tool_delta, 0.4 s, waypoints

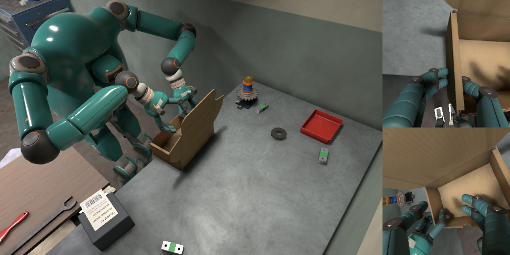R -113 636 641, 57 82 4, -69 51 -51, 64, tips 0 -44 145, 12 37 147, -12 37 147. L -65 734 745, 32 86 -41, -65 -12 -75, 7, tips 0 20 145, 12 -4 146, -12 -3 146. Base. Camera 1614, -7 72 69, 99 10 0

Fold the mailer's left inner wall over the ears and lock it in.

R491439533542495533485t500508500i500492500m500492500 L499500502500500500497t500498499i500501500m500503499 B500500500
